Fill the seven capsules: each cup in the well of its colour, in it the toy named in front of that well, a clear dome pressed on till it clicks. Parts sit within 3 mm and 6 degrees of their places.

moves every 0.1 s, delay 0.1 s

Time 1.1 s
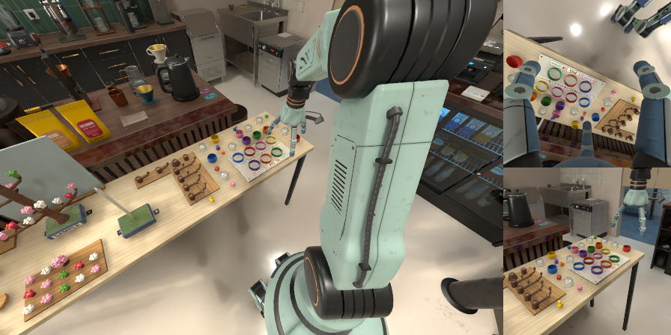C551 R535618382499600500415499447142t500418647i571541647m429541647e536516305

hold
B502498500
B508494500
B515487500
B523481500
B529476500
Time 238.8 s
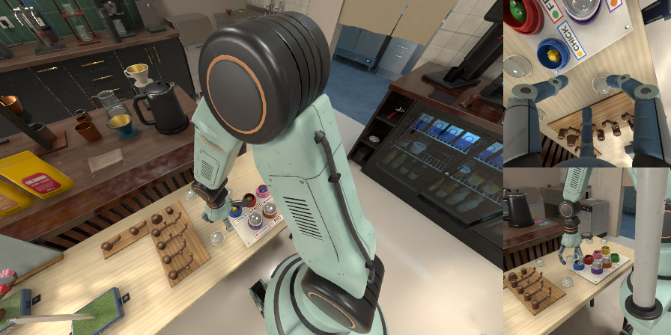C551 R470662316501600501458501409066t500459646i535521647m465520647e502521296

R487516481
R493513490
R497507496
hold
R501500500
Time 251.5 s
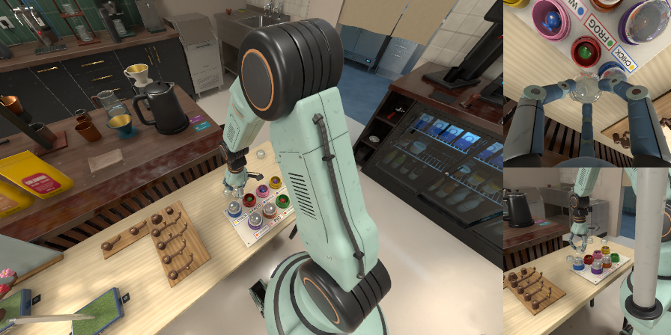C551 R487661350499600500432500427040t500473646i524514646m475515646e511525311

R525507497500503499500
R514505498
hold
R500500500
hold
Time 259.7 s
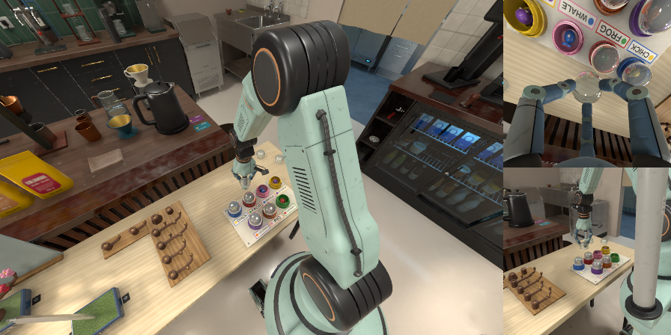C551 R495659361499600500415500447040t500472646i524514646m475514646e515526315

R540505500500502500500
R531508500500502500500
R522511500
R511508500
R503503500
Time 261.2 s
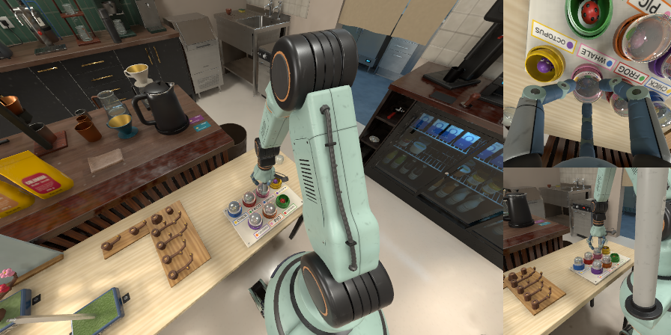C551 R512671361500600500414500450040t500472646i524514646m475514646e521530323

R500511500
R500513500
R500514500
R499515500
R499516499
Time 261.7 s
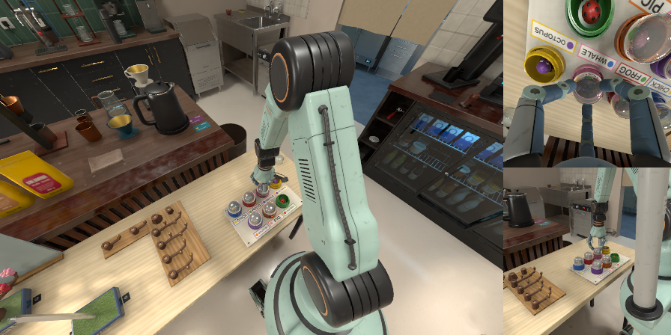C551 R512671361500600501414500450041t500473645i525515644m475515645e521531324

R499518499
hold
R500519500
R500518500
R499514499
R499509500
R499505500
R499503501
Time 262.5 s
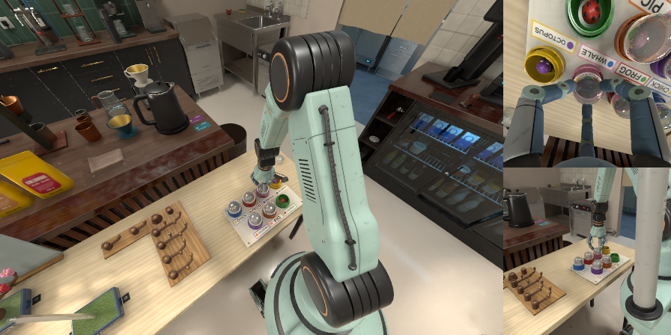C551 R512671361500600500414500450040t500473645i525515645m475515645e521531324

R499502501
hold
hold
hold
R499502501t500513496i483490494m516491494
R499500501t500510497i486492495m513492496
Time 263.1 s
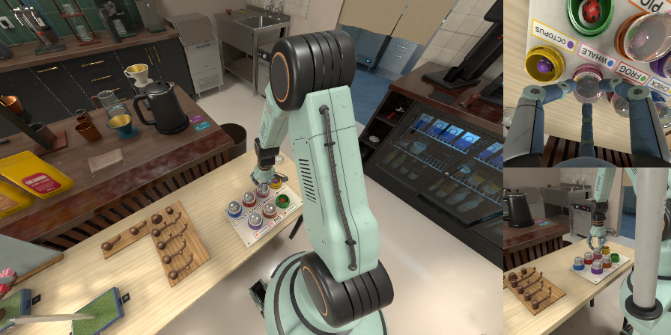C551 R512671361500600500414500450040t500473646i525515645m475515645e521531323

Rt500508498i488493497m510494497
Rt500507498i489494497m508495498
R500500501t500506498i490495497m507495498
Ri491496497m506496498
Ri492496498
Rt500505499m506496498
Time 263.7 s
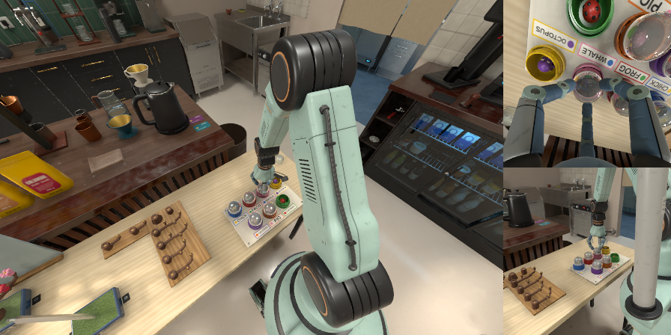C551 R512670361500600500414500450042t500472646i526515646m475515646e521530323

Rt500504499i494497498m504497498
Rt500501500i498499500m501499500
Rt500499500i501501500m499501500
Rt500497500i502502500m497502500
Rt500495500i504502500m496502500
R500500500t500493500i505503500m495502500
Rt500495500i505503500
Ri502501500
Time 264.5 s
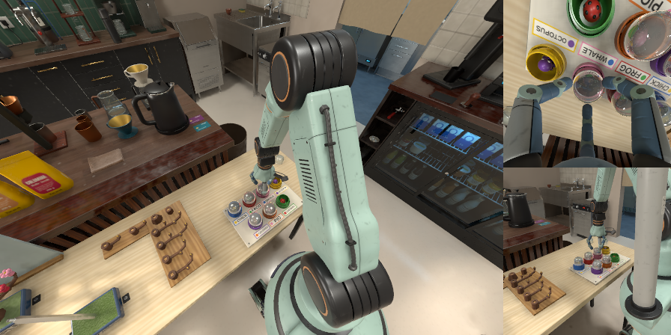C551 R512670361500600500414500450054t500465647i531518647m470518646e522530323

hold
Rt500495500i503502500m496503500
hold
R500499500
R500498500t500499500m498501500
R500494500
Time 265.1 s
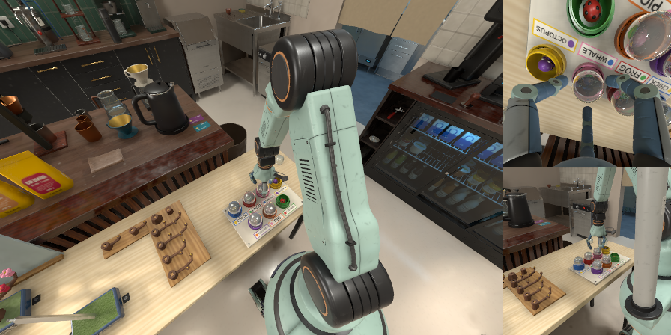C551 R512670361500600500414500450065t500459647i535520647m465520646e522530323

R500487500
R500483506
R500483518500501500500
R500487531500502500500
R500492542
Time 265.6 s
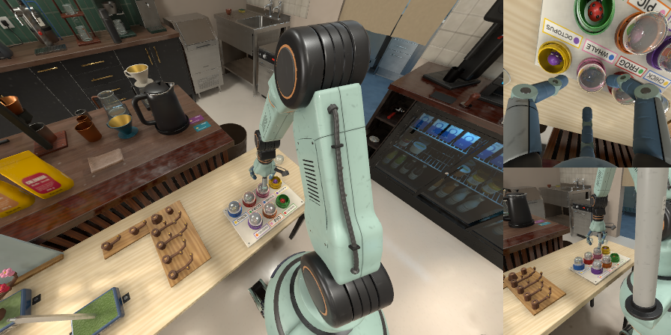C551 R512663365500600500413500450066t500459647i535520647m465521646e523527320

R500495549500502499500
R500497551
R499499551500502500500
R500501552501502500500
R500502552501502500500
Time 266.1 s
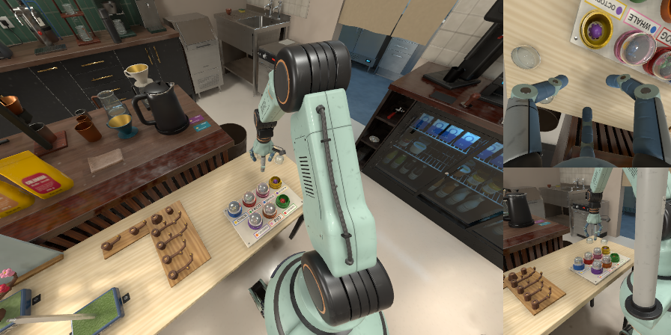C551 R512660390500600499412500453066t500459647i535520647m465521646e524537330

R500503551501502500500
R500506549501502500500
R500509545501502500500
R500513536
R499518525501501500500
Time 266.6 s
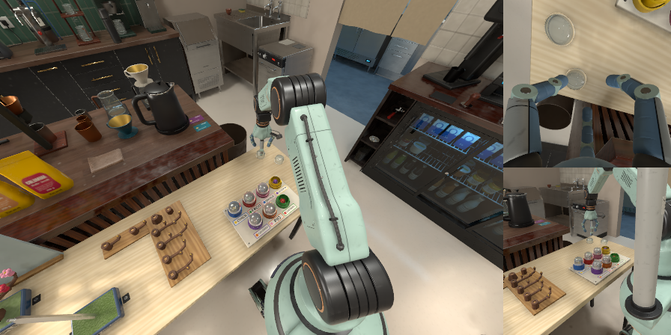C551 R512663417500600499410500457066t500459647i535520647m465521646e525556344

R499515514
R500507505
hold
hold
hold
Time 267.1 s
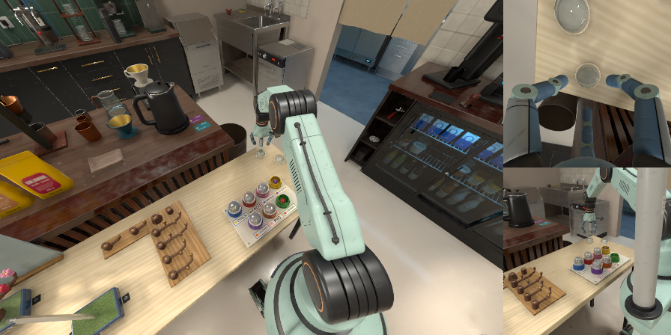C551 R512668424500600500410500457066t500459647i535520647m465521646e525565348

R499508499t500505500i495498500m504497500
R499516499
R499520499t500505500i496497500
R500520500t500505500i496497500m504498500
R500518500t500505500i496497500m504498500
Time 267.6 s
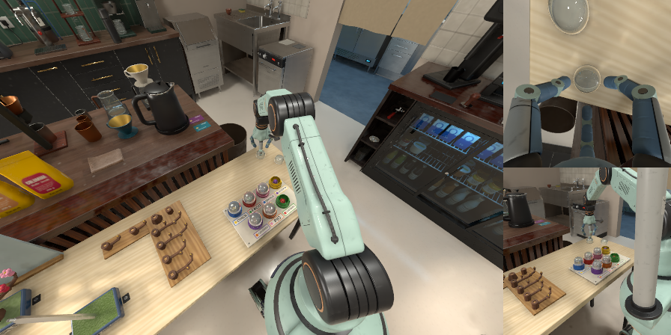C551 R512675424500600500410500457056t500464647i531518647m468518646e524570350

R500513500t500505500i495498500m504498500
R500509500t500505500i495498500m504498500
R500506500t500505500i495498500m504498500
Rt500502500i496497500m504498500
Rt500503499i496497499m504498499
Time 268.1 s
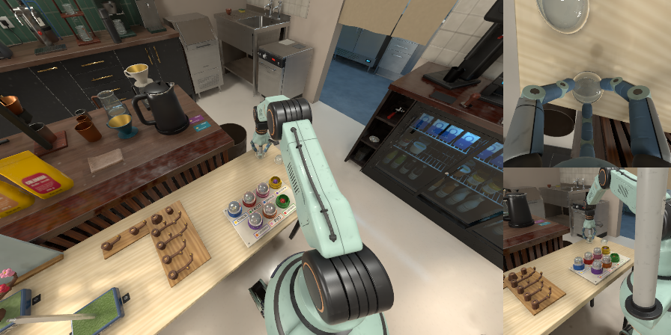C551 R512680424500600500410500457044t500471647i526515647m473516647e524573351

Rt500509497i488493495m511493496
Rt500515494i481489491m518490492
Rt500516494i480489491m519489492
Ri481489491
R500500500m518490492
R500492500
R500483498
R502473493500501500500
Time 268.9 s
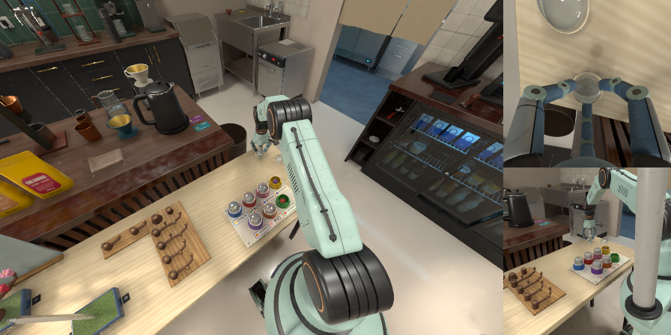C551 R512679424500600500410500457041t500473646i524515646m475515646e524572350

R505468486500502500500
R509468474500502500500
R513473461499502500500
R516481453499502500500
R517490449499502500500
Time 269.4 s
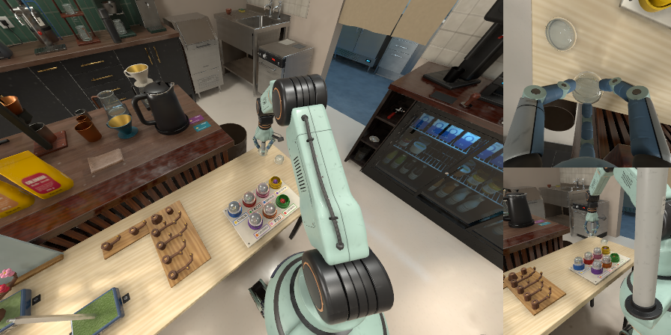C551 R516664412500600501408500460041t500473646i524515646m475515646e526552342

R517496447499502500500
R517499448499502500500
R516501451499502500500
R515502455499502500500
R512504463
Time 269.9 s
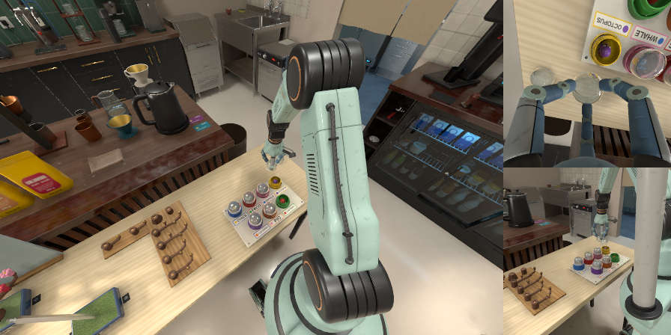C551 R524662385500600501407500464041t500473646i524515646m475515646e530533328

R509505473500501500500
R505504486
hold
hold
R500500500499500500500
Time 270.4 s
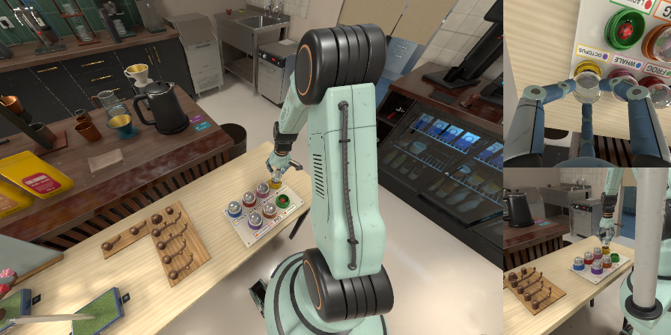C551 R529663373500600501406500465041t500473646i524515646m475515646e531529324

hold
hold
R499508500
R499516499
R499516499
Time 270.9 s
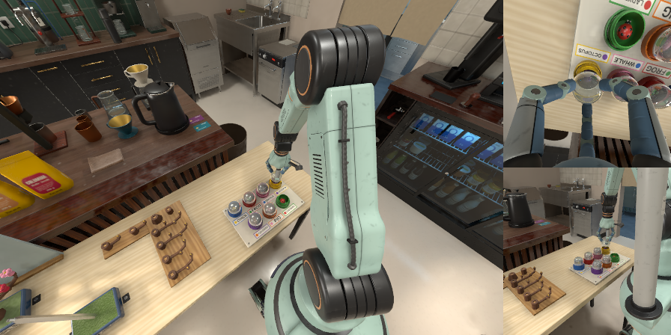C551 R528665373500600500406500465041t500473646i524515646m475515646e531530325

R500511500
R500509500
R500508500
R500508500
R500511500
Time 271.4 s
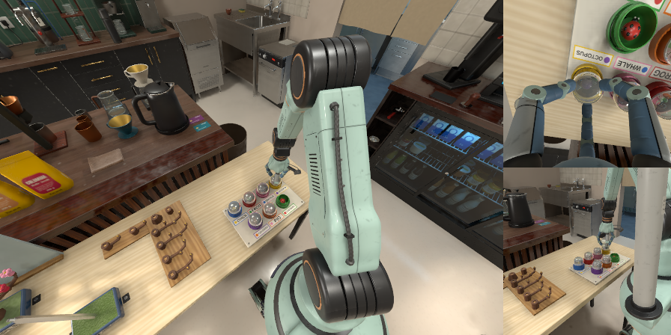C551 R528671373500600500406500465041t500473646i524515646m475515646e530533328

R500512500
R500514500
R499515499
R499516499
R499517499
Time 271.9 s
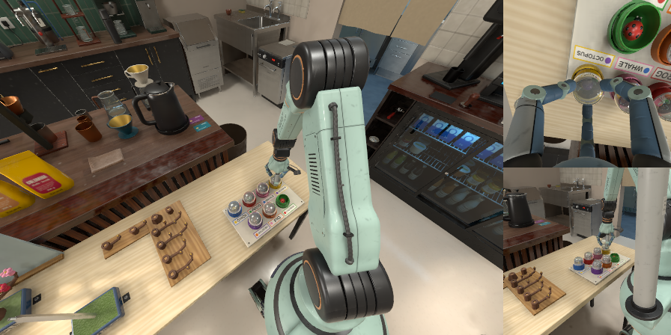C551 R528671373500600501406500465041t500473645i525515645m475515645e530534330

R499518499
hold
R499517499
R499513499
R499508499
R499505499
R500502499
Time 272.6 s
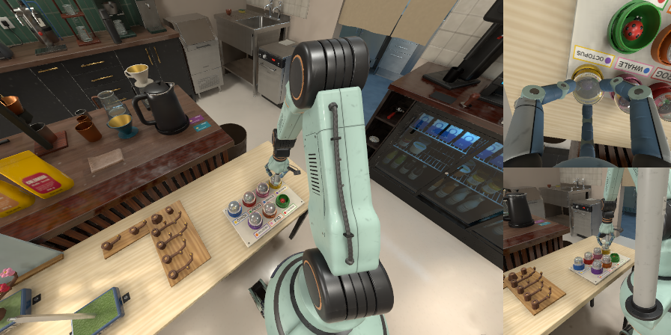C551 R528671373500600501406500465041t500473645i525515645m475515645e530534329

R500502499
hold
hold
R500501499t500511496i485491495m514492495
R500500499t500509497i488493496m511494496
Rt500507498i490494497m510495497
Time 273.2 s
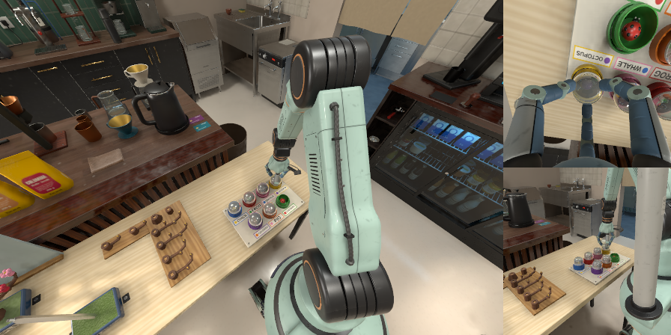C551 R528671373500600500406500465041t500473646i525515646m474515645e530533328

R500500500t500506498i491495497m508496498
Rt500505498i492495497m507496498
Rt500505499i493495498
Ri494496498m506497498
Rt500504499
R500500500t500503499i495497499m505498499
Rt500501500i498499500m502499500
R500499500t500499500i501501500m499500500
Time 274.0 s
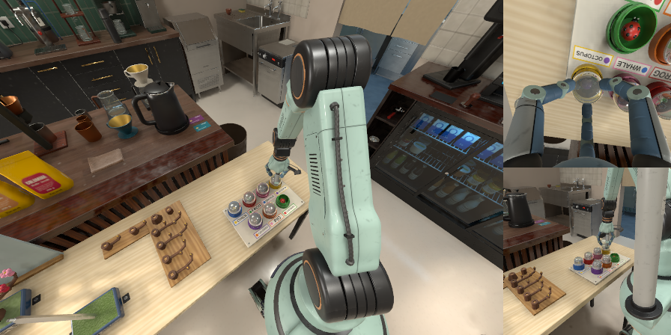C551 R528671372500600500406500465043t500471646i526515647m473515646e530533328

R500498500t500497500i503501500m497501500
R500497500t500495500i504502500m496503500
R500491500t500489500i509505500m491506500
R500485502m494504500
R503483512500501500500i505503500
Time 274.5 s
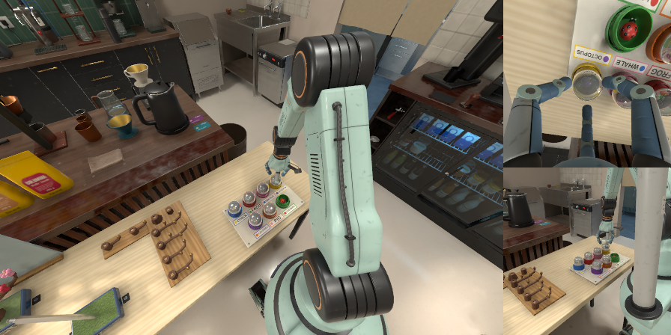C551 R528667373500600500406500465058t500463647i532518647m467519646e531532327

R506485525500502500500
R509490539500503500500m499500500
R511496548500503499500
R511500551500503499500
R511501551500503500500
